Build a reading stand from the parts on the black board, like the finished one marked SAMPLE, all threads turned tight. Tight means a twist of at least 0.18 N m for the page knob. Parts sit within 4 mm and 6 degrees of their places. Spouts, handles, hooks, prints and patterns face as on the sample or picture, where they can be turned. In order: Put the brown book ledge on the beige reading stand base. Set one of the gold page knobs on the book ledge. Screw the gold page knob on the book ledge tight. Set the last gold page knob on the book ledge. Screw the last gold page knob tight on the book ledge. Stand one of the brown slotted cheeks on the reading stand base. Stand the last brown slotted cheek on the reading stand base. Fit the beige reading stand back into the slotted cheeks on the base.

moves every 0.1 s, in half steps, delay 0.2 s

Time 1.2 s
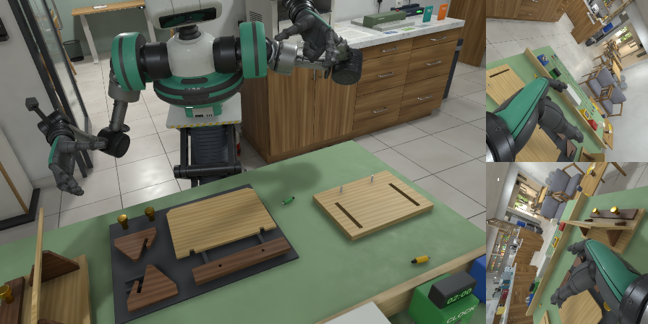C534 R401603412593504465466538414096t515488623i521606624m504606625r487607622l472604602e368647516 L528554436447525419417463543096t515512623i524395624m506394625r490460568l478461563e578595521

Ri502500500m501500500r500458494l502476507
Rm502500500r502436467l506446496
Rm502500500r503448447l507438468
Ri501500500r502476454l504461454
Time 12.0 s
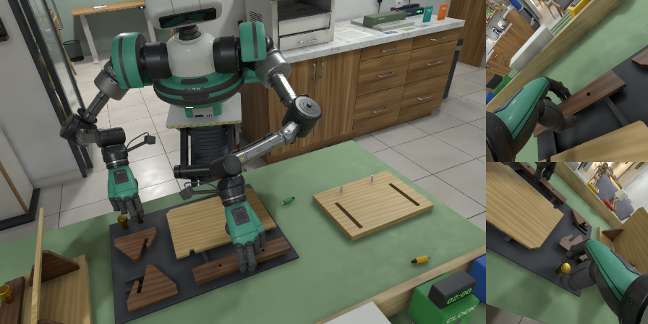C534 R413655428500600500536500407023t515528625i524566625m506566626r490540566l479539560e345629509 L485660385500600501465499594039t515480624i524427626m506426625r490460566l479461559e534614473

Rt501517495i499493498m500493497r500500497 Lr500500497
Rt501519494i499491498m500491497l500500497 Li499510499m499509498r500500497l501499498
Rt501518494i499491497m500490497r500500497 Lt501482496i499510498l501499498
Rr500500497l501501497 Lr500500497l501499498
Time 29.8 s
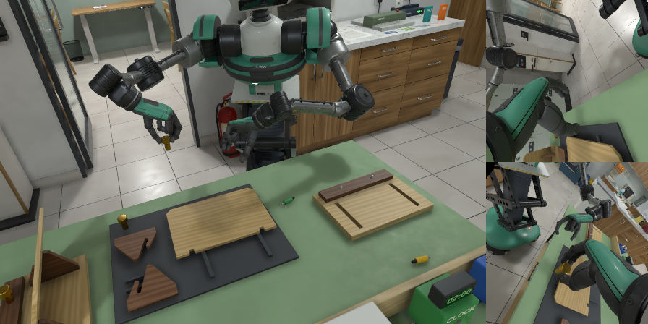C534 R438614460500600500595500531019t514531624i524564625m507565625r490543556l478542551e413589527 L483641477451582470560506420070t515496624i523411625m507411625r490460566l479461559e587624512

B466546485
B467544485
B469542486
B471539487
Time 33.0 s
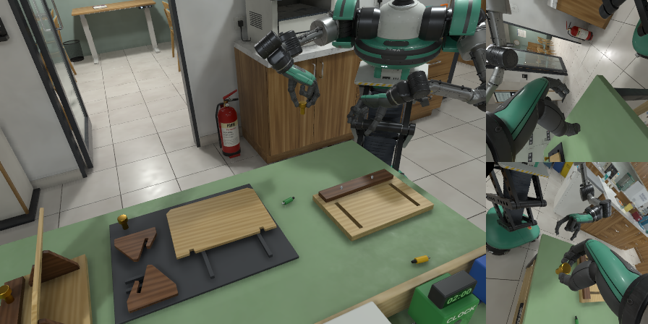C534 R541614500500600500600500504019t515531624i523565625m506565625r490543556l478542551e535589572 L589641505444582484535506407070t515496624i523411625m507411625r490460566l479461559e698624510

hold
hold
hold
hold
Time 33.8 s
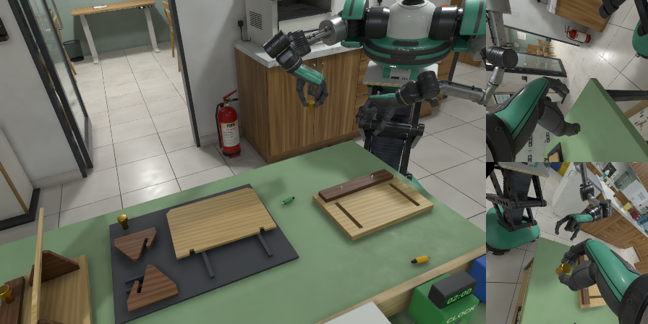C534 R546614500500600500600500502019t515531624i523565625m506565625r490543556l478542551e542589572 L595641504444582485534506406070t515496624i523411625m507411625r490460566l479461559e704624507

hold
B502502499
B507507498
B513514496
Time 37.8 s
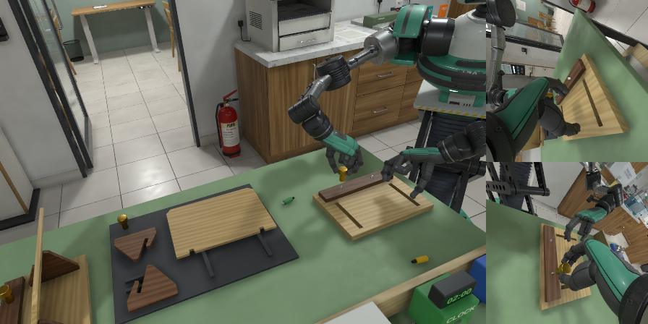C534 R559642443503600498599497488019t515531624i523565625m506565625r490543556l478542551e566599518 L596652435449582474553506415070t515496624i523411625m507411625r490460566l479461559e713627434

L502498501
R502498501
hold
L500502500
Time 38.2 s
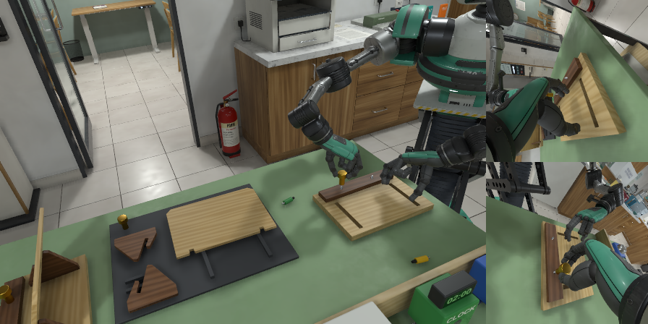C534 R559644443503600498599497488019t515531624i523565625m506565625r490543556l478542551e567600518 L596654435448582474552506415070t515496624i523411625m507411625r490460566l479461559e713628434

R502502501498502499500 L500512500
R500506503 L500522500
R500508503 L498522499
R500506503498500499500t500518494 L498520499
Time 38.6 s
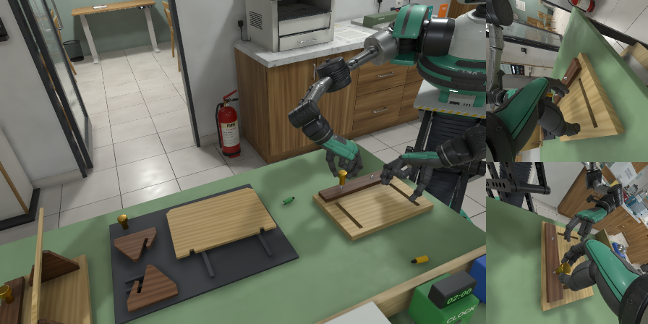C534 R560645443503600498599496487019t515531624i523565625m506565625r490543556l478542551e566600519 L596655435449582474552506415070t515496624i523411625m507411625r490460566l479461559e713628435

L500518500
R500500500 L499514502
L498514499i501500501
L498514499
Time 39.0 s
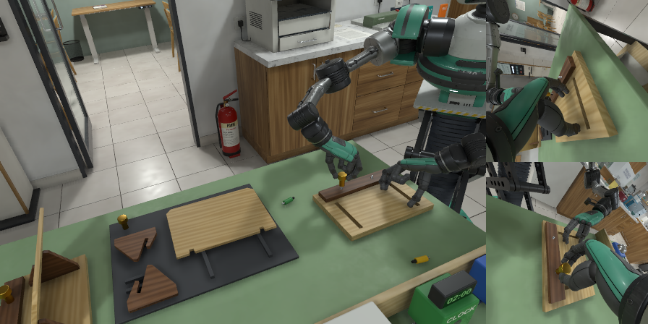C534 R560646444504600497599495487019t515531624i523565625m506565625r490543556l478542551e566601520 L596659435448582474552506415070t515496624i523411625m507411625r490460566l479461559e713629436

Lt501499501
Lt501498501i502499501
Lt502498501
Li503499500
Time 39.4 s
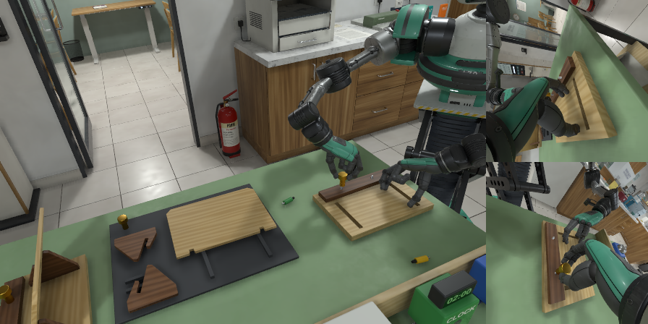C534 R560646444504600497599495487019t515531624i523565625m506565625r490543556l478542551e566601519 L596659435448581474552507415071t514497624i522411625m507411625r490460566l479461559e713630436

Li502498500
R496500499 Lt502493500i501502500m500503500r500500499l500500499
Lt502486500i501506500m500507500r500500497l500500498
Lt502483499i501507500m500508499l501500497
Lt502489500i501506500m500504500r500500497
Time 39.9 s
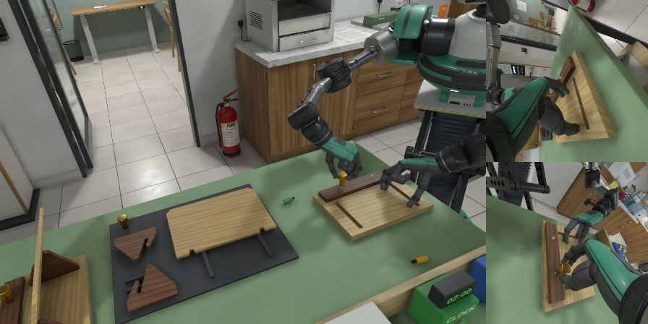C534 R560646444504600497599495487019t515531624i523565625m506565625r490543556l478542551e566601519 L596659435447581474552507415070t514496625i523411626m507411625r490460566l479461559e713630436

Lt502498500i501503500m500499500r500500497l501499497
R500502497 Lt501506500i501501500m500495500
R500504497 Lt502508500i501500500m500495500r500500497
R500506497 Lt502509500r500499498l500499499
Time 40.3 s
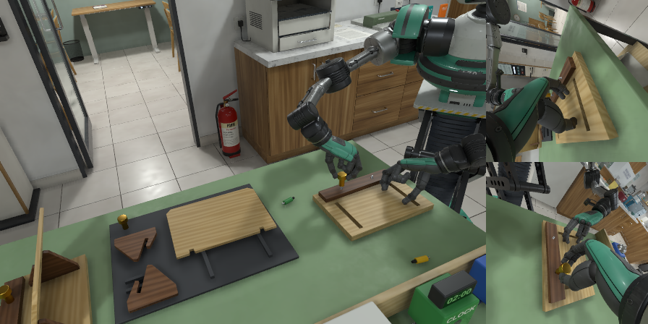C534 R559646444504600497599495487019t515531624i523565625m506565625r490543556l478542551e566601519 L596659435447581475552507415053t514483624i522413625m507417625r490460561l479461555e713630436

R498508499 Li501499501m500498501r500499500
R498508499 Lt502506501r500499502l500500501
R498508499 Lm500499500l500501502
R498506499 Lt502504500r499500503l500501503
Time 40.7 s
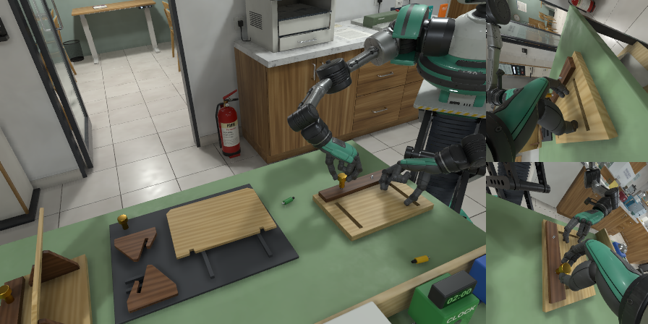C534 R560647443504600497599495487019t515531624i523565625m506565625r490543556l478542551e567601519 L596659435447581475552507415062t513489624i522412625m507412625r491459560l479460554e713630436

Li502499500
Lm500499500l500500502
R500502500 Lr500501501
hold
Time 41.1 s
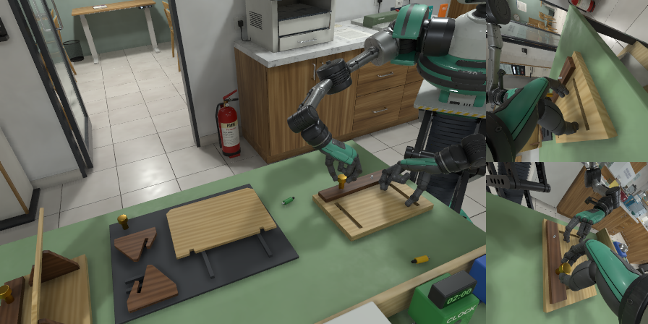C534 R559648443504600497599496487019t515531624i523565625m506565625r490543556l478542551e567602519 L596659435447581475552507415066t513492624i522412625m507412625r490459563l479461557e713630436

Lr500500501
R500502500500512500500 Lt502502500r500500501
R500502500500532500500e486506541
R500502500500556500500 Ll501500501
R500502500500580500500t503517494
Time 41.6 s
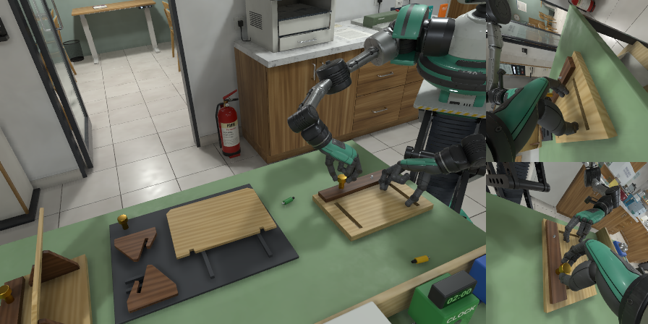C534 R560648443504600497599496486019t515531624i523565625m506565625r490543556l478542551e566602520 L596659435447581475552507415066t513492624i522412625m507411625r490460564l478460558e713630436

R500502500498596499500
R502502501498604499500e480494609
R502502501498602499500
R502502501498596499500
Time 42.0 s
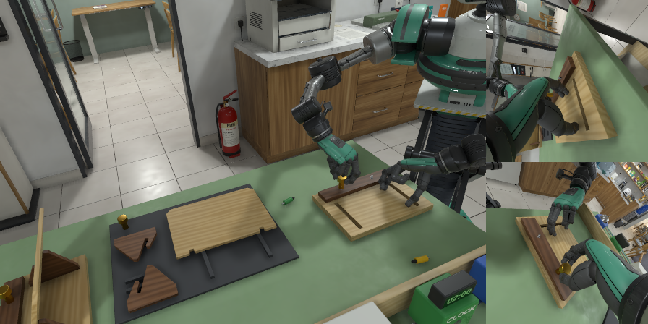C534 R560648444501600496577496436019t514531624i523564625m506565625r490543556l478542551e562605538 L595659435447581475552507415067t513493624i522412625m507411625r490460565l479461559e713629436

R500502500498592499500
R501502498498590499500
R503504500501590498500t504516495
R501502498501596498500
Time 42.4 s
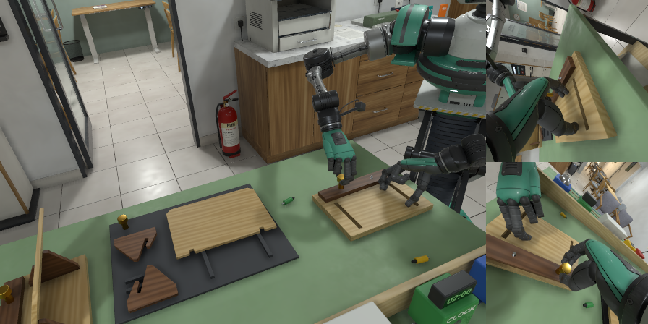C534 R560648444499600495516496401019t514531624i523564625m506565625r490543556l478542551e560601553 L595659435447581475552507415067t513493624i522411625m507411625r490460565l479461559e713630436

R500502497500602500500
R501502496502608501500
R501502496502610501500
R500502494502610501500
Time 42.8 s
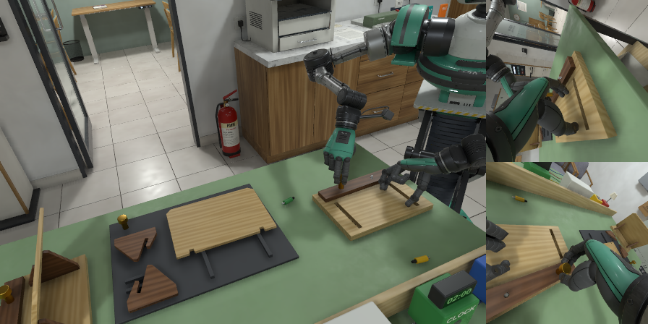C534 R561648444498600497449496414019t515531624i523565625m506565625r490543556l478542551e561603551 L596659435447581475552507415067t513493624i522411625m507411625r490460565l479461559e713630436

R498502496502608501500
R500502497502596501500
R500502497503580500500e531510421
R500502497503564500500t502510497i499495498m500494498e510468437
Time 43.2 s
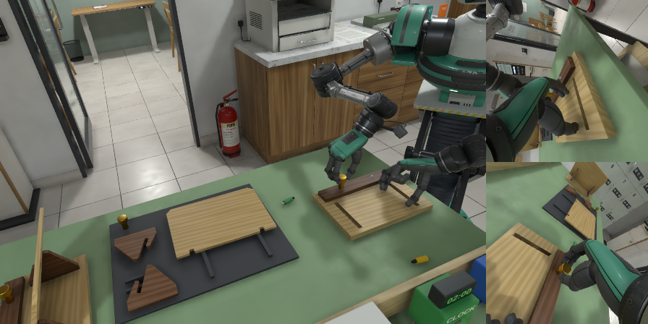C534 R561648443497600499403497476019t515531624i523565625m506565625r490543556l478542551e566612533 L596659435447581475552507415067t513493624i522411625m507411625r490460565l479461559e713630436

R500502497503546500500t500502500i500499500m500499500e494440452
R498500499503522500500t500499500i500501500m500501500e487444475
R499500502503488500500t500498500i500501500m500501500
R499502502500454500500t500498500i500502500m500501500
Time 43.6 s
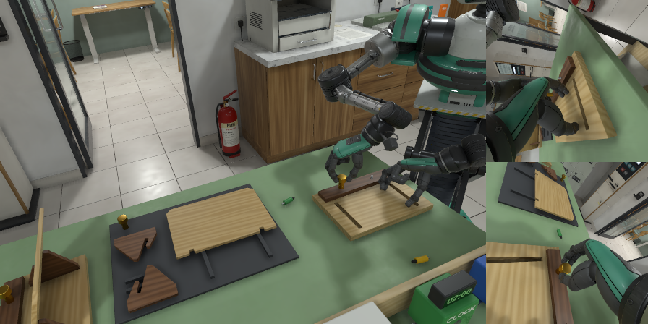C534 R561649443497600501403497523020t515531624i524565625m506566625r490543556l478542551e568607520 L596659435447581475552507415067t513493624i522411625m507411625r490460565l479461559e713630436

R499500502498426499500t500497500i500502500m500502500e468480568
R499500502500408497500i500502500m500503500
R499500502501398498500t500498500r500500501
R499500502500392500500t500498500m500500499r500499502l500499501
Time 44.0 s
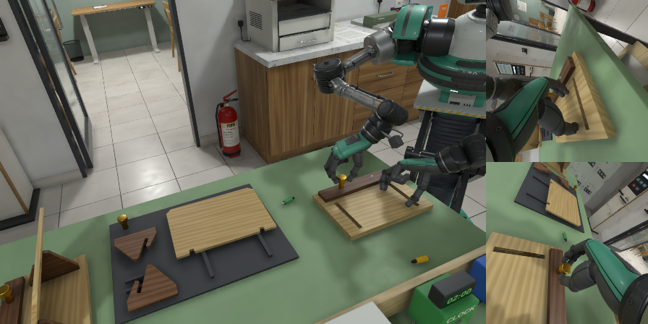C534 R561649443497600500400497503024t515529624i524568625m506568625r490543556l478542551e564602527 L596659435447581475552507415067t513493624i522411625m507411625r490460565l479461559e713630436

R496498502498392499500t500498500m500499500r500498506l501498505e484470592
R496498502498396499500r500499504l500498504
R497498500498402499500r500497504l501498506
R496500499500406497500r500499505e497478531
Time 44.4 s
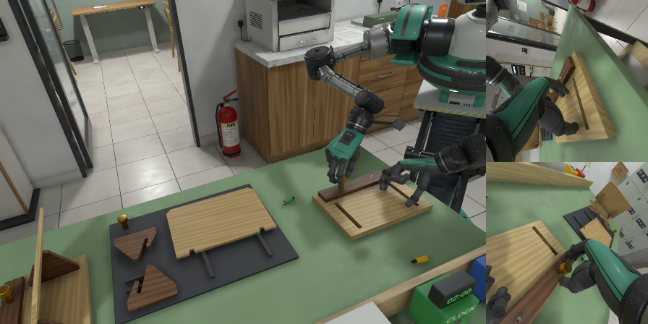C534 R561649444498600499425498434028t515526624i524569625m506570625r490542557l478542551e559597546 L595659435447581475552507415067t513493624i522411625m507411625r490460565l479461559e713630436

R494498498500412497500l501499504
R494496498498416499500l500500502
R494498498498416499500
R494500498500412500500r500500501
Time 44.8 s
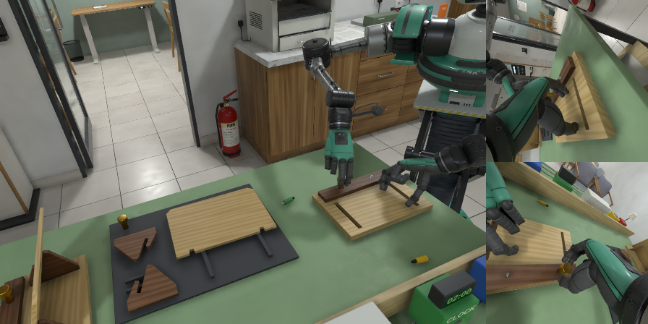C534 R561649444500600499493499400029t515525624i524569625m506569625r490540564l479539558e558593553 L595659435447581474552507415067t513493624i522411625m507411625r490460565l479461559e713630436

R497500497500408500500
R500500497500400500500
R500498497500396500500t500501501i500497500m500497500e516506402
R498498496502404501500t500503501i500495500m500495500
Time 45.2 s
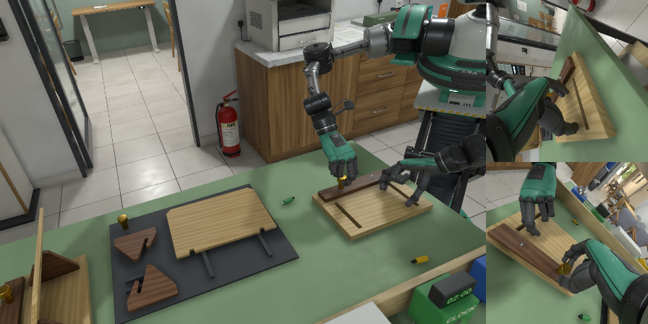C534 R560648444500600499554499416029t515525624i524569625m506569625r490540566l478539559e559596545 L595659435447581474552507415067t513493624i522411625m507411625r490460565l479461559e713630436

R498498496502418501500t500504500i500495500m500495500
R501502498502440501500t500501500i500499500m500499500
R500500500502464501500t500507498i499497499m500497499
R497500500502502501500t501514496i499494498m500494497r500500497l501501498
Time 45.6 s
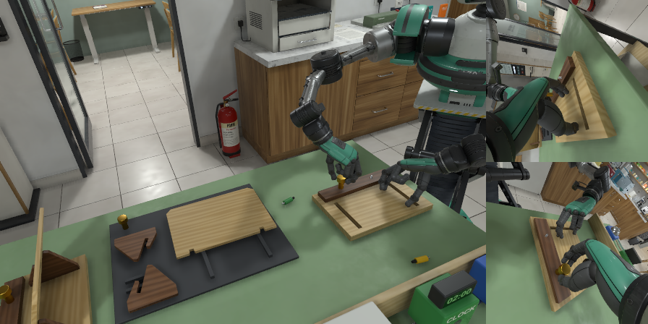C534 R560648443501600498593498463024t515526625i524566625m506566626r490540566l479539559e563596525 L595659435447581474552507415067t513493624i522411625m507411625r490460565l479461559e713630436

R498502499502538501500t502520494i499491497m500491496
R500502500502568501500r500500497l501500497e474498576
R499500502500588500500r500500497l500500498
R499500502500600500500r500500497l500500498
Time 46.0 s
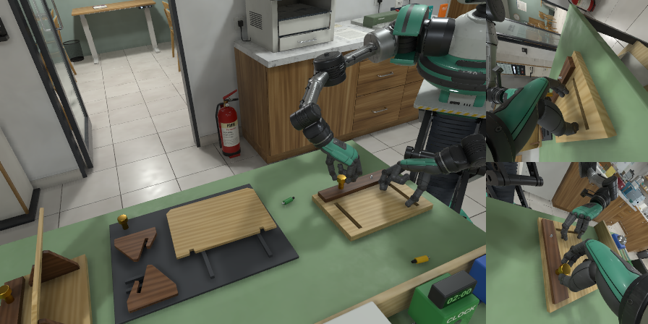C534 R560648443501600499596499471019t515529624i524563625m506564625r490540564l479540558e563597524 L595659435447581474552507415067t513493624i522411625m507411625r490460565l479461559e713630436

R500500500498604499500t502517495r500500497l500500498
R500500500498600499500r500500497l500501498
R500500500498592499500
R500500500500588500500r500501498l500501498
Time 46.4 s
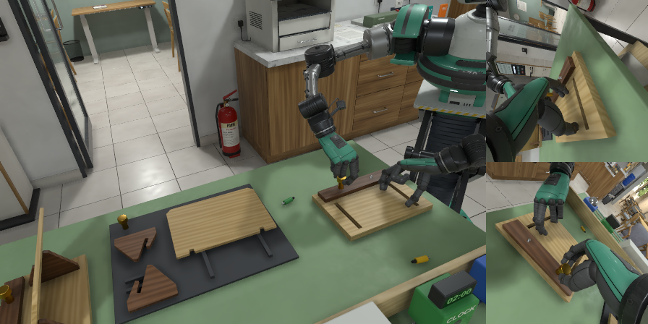C534 R560648443500600500556500417019t515530624i524563625m506564625r490540560l479540555e559595544 L595659435447581474552507415067t513493624i522411625m507411625r490460565l479461559e713630436

R500500500500586500500
R500500500500586500500
R501500498500592500500t503517495r499501499l500501498
R501500498502600501500
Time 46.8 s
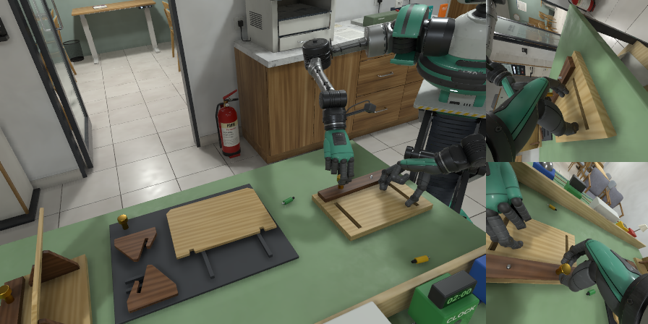C534 R560648444501600500493500400019t514530624i524563625m506564625r490540558l479541553e558593552 L595659435447581475552507415067t513493624i522411625m507411625r490460565l479461559e713630436

R500500497502606501500
R500500497502608501500m500491497r500501499e509518423
R500500497502608501500
R500500497502606501500
